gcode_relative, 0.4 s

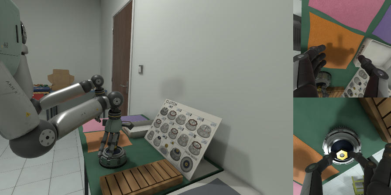R 482 -7 76, -1 1 -100, -60 -80 0, 32, tips 0 -26 145, 23 102 129, 0 24 147, -23 103 129. L 502 277 134, 21 -1 -98, 94 28 20, 86, tips 0 52 145, 23 -50 146, 0 -51 146, -23 -51 147. Base. Camera 296 -658 458, 46 86 -19, 89 -46 7

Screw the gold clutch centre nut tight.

T1 G91 G1 X0.0 Y0.0 Z0.0 A0.0 B0.0 C0.0 S8.9
T1 M100 (thumb) 0.0 4.8 -0.6
T1 M100 (index) 0.0 -1.5 1.5
T1 M100 (middle) 0.0 -7.0 -1.7
T2 G91 G1 X0.0 Y0.0 Z0.0 A0.0 B0.0 C0.0 S86.3
